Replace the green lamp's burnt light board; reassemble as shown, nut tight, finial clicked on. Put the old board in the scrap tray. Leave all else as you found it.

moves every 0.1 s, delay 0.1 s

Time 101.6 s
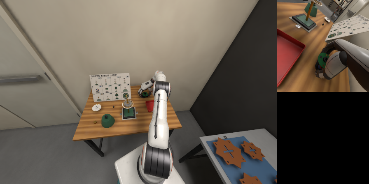C543 R519693442500600500401500487077t522517677i534615678m509615678r485561580l469560572e535594357

Rt500485500i500510500m500510500r500499506l500498505
Rt500487499m500506500r501495506l502497508
Rr501496506l501498505
Rt500502500i499500500r500499506l500500504
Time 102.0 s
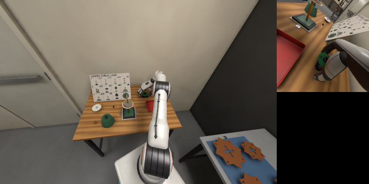C543 R519693442500600500401500487103t522502676i534626678m509625678r486557587l469557580e535594357

R499498499t500505501r500501505l500500502
R499493499t500506501r500500503l501499503
R500487499r500500502
R500479499
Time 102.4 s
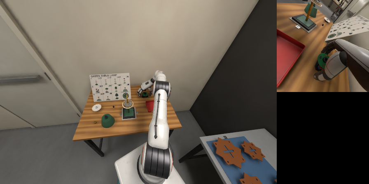C543 R519691442500600500401500487099t522506677i533626678m509626678r486557593l469556583e535594356

R500473499
R499466499
R499465499
R499469499
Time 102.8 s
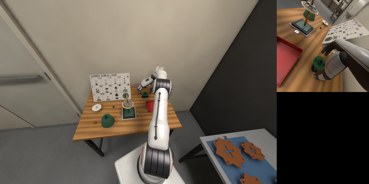C543 R519679442500600500401500487098t522506677i533626678m509626678r486557593l470556584e534588354

R500477499
R500488498
hold
hold
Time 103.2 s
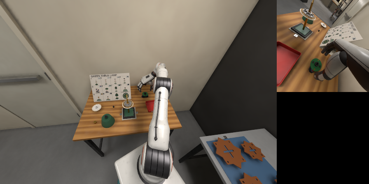C543 R519671442500600500401500487098t522506677i533626678m509626678r486557593l470556584e534584353

hold
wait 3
R499499498
hold
hold
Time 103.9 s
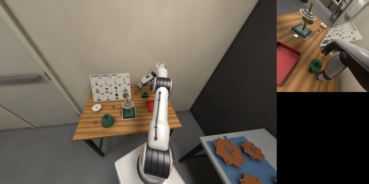C543 R519672442500600500401500487098t522506677i533626678m509626678r486557593l470556584e534584353

hold
Ri500501500m500499500
Rt499495500i497507501m499482495
Rt500487500i493514500m498452473
Rt500481499i492515500m499443447
Rt500483498i491515497m501456442
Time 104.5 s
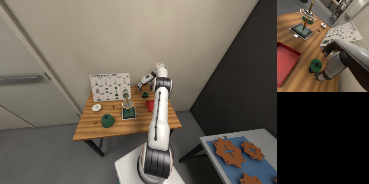C543 R519672442500600500401500487096t521501677i530634679m507604671r486557593l470556584e534584353

Rm502482460
hold
Rm501499492
Rm500500494
